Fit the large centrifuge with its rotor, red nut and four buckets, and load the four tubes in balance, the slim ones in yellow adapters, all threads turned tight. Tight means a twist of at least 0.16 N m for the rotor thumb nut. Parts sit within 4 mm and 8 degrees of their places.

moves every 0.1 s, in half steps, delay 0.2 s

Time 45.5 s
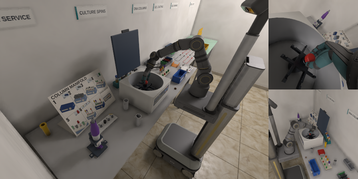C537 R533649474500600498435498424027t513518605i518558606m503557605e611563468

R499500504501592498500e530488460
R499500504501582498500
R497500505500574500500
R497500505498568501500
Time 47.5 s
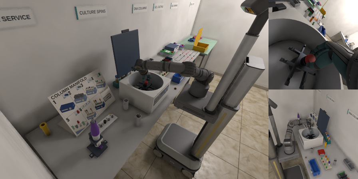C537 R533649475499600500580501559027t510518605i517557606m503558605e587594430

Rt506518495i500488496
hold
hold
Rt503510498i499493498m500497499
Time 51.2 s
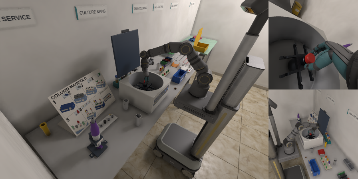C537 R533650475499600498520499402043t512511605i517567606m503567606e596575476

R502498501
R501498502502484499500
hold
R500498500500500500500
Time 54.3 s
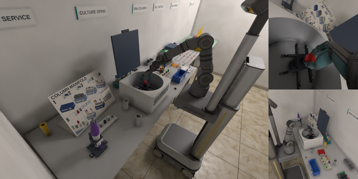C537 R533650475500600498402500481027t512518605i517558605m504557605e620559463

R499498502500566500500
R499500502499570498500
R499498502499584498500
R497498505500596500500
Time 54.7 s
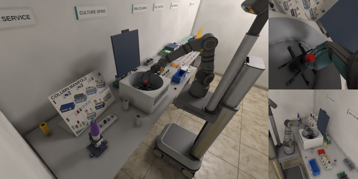C537 R533650475500600498405500530027t513518605i517558605m504557605e621558456

R497496505502610499500
R499496504502620499500
R499496504499628498500
R499496504499632498500
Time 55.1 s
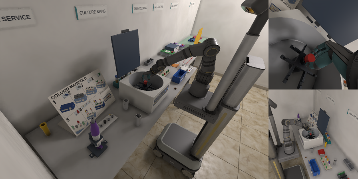C537 R533650475500600498433502574027t512517605i517557605m504556605e617563439

R499496504499634498500t504520495i500490497m500497499
R501498502499634498500
R501498502497632497500
R501498502495632497500
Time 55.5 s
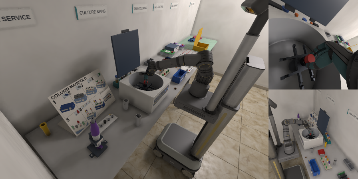C537 R533650475499600499505501600027t510516605i517556605m504556605e605576425

R501498502495624497500
R501498502497612497500t507519495m500495498
R501498502497576497500
R501498504498542499500
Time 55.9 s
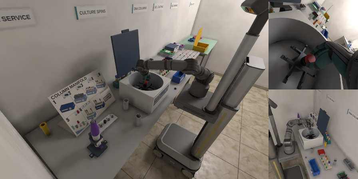C537 R533650475499600499574501567027t510518605i518557605m503557605e589590431

hold
hold
hold
R501500502500500500500
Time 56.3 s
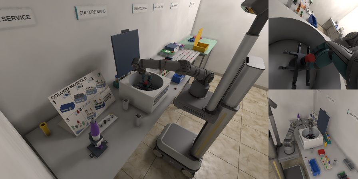C537 R533650475499600500592501539027t511518605i518558605m503558605e584594437

hold
Rt507519495i499488497
hold
R501498504t504513497i499491498m500496499
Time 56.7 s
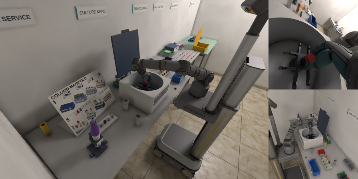C537 R533650475499600501592500538027t512518605i518558605m503557605e584594437

R500498506496498499500t500504500i500497500m500499500
R500498506494498500500t499499500i501500500m500501500
R500500506494494500500t499499500i501501500m500502500
R501502504496484501500t500498500i501502500m500502500
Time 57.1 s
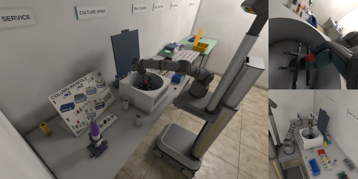C537 R533650475499600501592500539028t512517605i517559606m503558605e584594437

R501502502498456501500t500498500i500503500m500502500
R500500500498426501500t501495500i500506500m500506500
R501500502498398501500t501495500i500507500m501507500
R499500502501382502500t501496500
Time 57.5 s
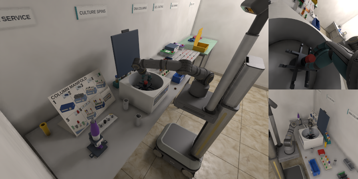C537 R533650475499600499585501552033t512515605i518561606m503560605e585593435

R499500502501372502500t500499500
R500498500502370501500
R500498500502370501500
R500500500501370504500
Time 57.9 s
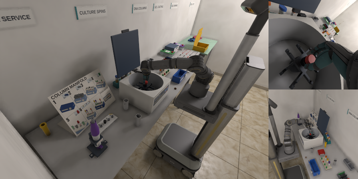C537 R533650476499600498531502595043t513511605i518567606m504567606e597582427

R498502501501370502500
R498502501501372502500
R498502501501384502500
R500502500499394502500
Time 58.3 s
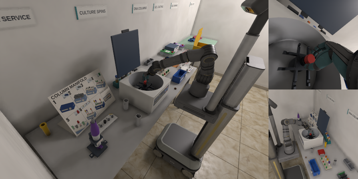C537 R533650475500600498463502593043t512511605i518567606m504567606e612568431

R500498500499408502500
R498496501499420504500
R499494502501432504500e513490567
R501496502501438502500
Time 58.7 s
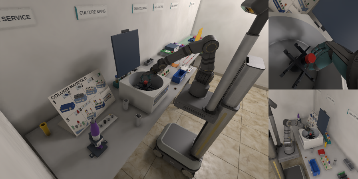C537 R533651475500600498410501544043t512511605i518567606m504567606e619559449

R501498502500438500500
R501498502500428500500
R498498501499418502500
R498498499499408504500
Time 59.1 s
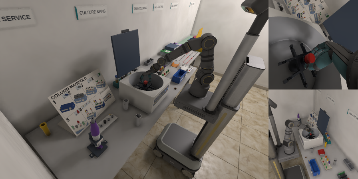C537 R533650475500600499401500512043t512511605i518567606m504567606e621558460

R498498501499394504500
R500498500501380502500
R502500501501372502500
R502500501501370502500
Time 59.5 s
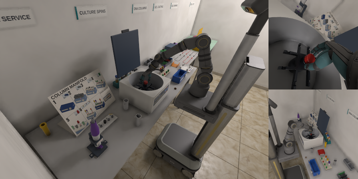C537 R532650474499600499408499460043t512511605i518567606m504567606e617560467

R505502503501370502500
R505500503501370502500
R504500501500370500500
R502500501500372500500
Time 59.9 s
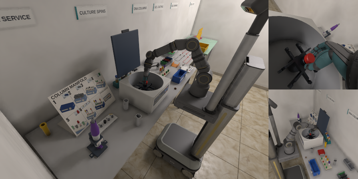C537 R533650474499600499472499404043t512511605i518567606m504567606e605568476

R502500501500384500500
R503500503501404502500
R502498501501442502500
R501498502500474500500
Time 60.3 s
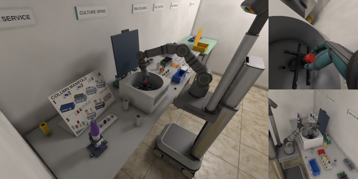C537 R533650475499600498545499411043t512511605i518567606m504567606e593581479

hold
R500498500
R502498499500500500500
Rt500505500i500495500m500496500
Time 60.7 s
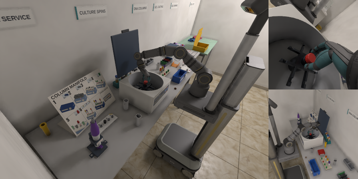C537 R533650475499600498561499421043t512511605i518567606m504567606e589585479

Rt500506500m500495500
Ri500494500m500495500
Rt500505500i500493500m500494500
Rt500505500i500493500m500495500
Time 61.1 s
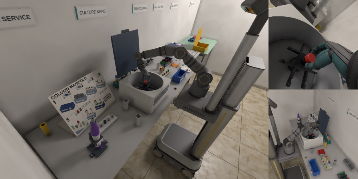C537 R533650475499600498561499421036t512515605i518563606m504563606e589585478

Rt500506500i500493500m500494500
Rt500503499i499496499m500499499
R501500502t501515496i499489497m500496498
Rt502525492i499483494m500492497
Rt503531488i499479492m500490496
R500498500500510500500
R500498500500538500500i499479493m501490497
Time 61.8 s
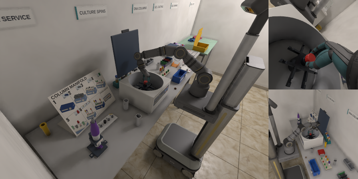C537 R533650475499600498561499421027t513519605i518558606m503559605e589585478

R500498500500572500500i499479492
R500498500499602498500e552442501
R498498501499618498500
R498498501499626498500
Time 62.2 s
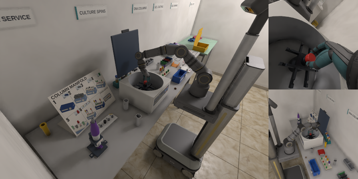C537 R533650475499600498545499411025t512520604i520557606m504558605e592582480

R496498501499628498500
R496498501498628499500
R496498501499626498500t505530489
R497498503500626500500
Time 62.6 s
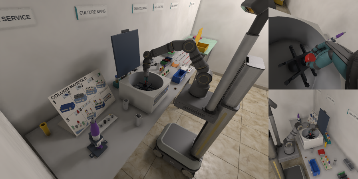C537 R533650474500600499483499401025t511519604i520557605m504558605e603570477

R497498503499624498500
R497498505499620498500
R497498505499612498500
R497498505502596499500e524486447
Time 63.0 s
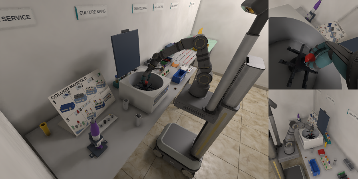C537 R533650474500600498414499449025t512519604i520557605m504557605e616561470

R497498505500580500500t506531489
R497498505500568500500
R497498505498564501500
R499498502500568500500
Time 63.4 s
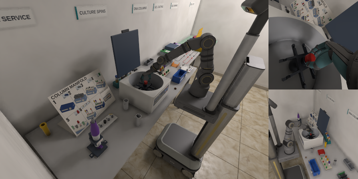C537 R533650475500600499400500507025t512519604i520556605m504557605e621558461

R497498503499576498500
R497498505501582498500e478526402
R497496505501596498500
R497496505502610499500
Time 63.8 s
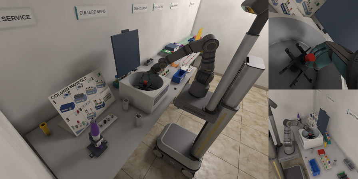C537 R533650475500600498411501546025t514519605i520556605m504557605e620559449

R497496505502616499500
R499496504500610500500
R499496504499588498500
R499496504499564498500
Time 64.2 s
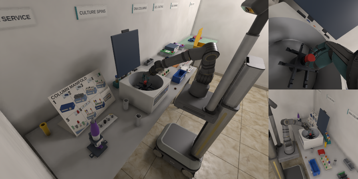C537 R533650475499600498454501589025t513518605i520555605m504556605e614567431

R499496504499546498500
R499496504499540498500
R501498504498538499500
R501496504499538498500t509532488
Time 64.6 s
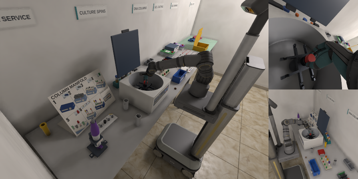C537 R533650475499600499497501600025t511518605i520555605m504557605e606576425

R501496504498538499500
R501496504499538498500
R501496504498532499500t512532488i496481493
R501496504499524498500
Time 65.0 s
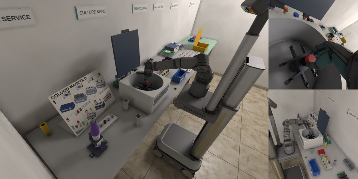C537 R533650475499600499519501598025t509518604i520555605m504557605e602580424

R501496504498516499500
R503496503498514499500
R503496503498514499500t514532487i499481493
R503496503499514498500
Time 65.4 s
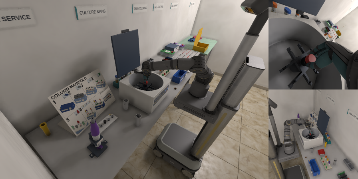C537 R532650475499600499533501594026t509518604i518556605m504557605e599582425

R501498502500498500500
hold
hold
hold
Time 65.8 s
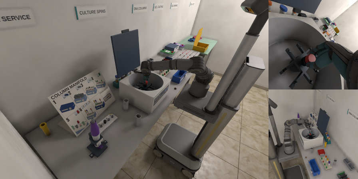C537 R533650475499600499538501592025t510519604i518556605m504557605e597583425

hold
R501500502500500500500
hold
hold
hold
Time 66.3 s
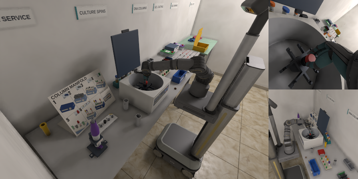C537 R533650475499600499535501594025t511519604i518556605m504557605e598583425

R501500502500500500500
hold
Rt513532487i498480492m500490496
hold
Rt511527491i498482494m500492497
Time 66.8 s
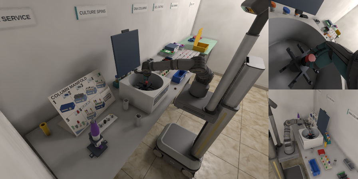C537 R533650475498600500534500594025t512519604i518556606m504557605e599583425

Rt504512497i500492498m500497499
R499498504498502499500t498500500i501500500m501501500
Rt498499500i501501500m501501500
R499496504498500501500t499499500i500502500m501502500
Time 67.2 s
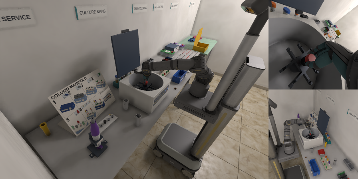C537 R533650475499600500534501594026t513518605i518557606m503557605e599583425

R501488502t500499500i500502500m500502500
R501474502t501497499i500505500m500505500
R497456497t501492499i500509500m500509500
R489440491499498498500t501491500i500511500m500511500
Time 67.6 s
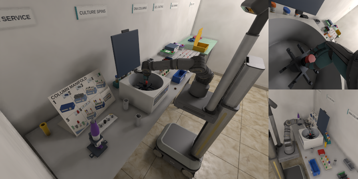C537 R533650475499600499534501594031t511516605i518558606m504559605e599582425

R471444471499486498500t501494500i499508500m500507500
R450460450500472500500
R437478435500462500500
R434488432500456500500
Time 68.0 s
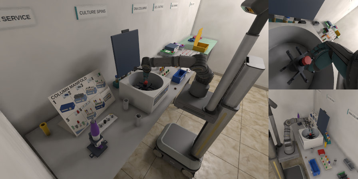C537 R531641473499600499532501595049t512508604i518569606m504570605e600580426

R435490436500456500500
R438492437500454500500
R438492439500456500500
R438492439500454500500
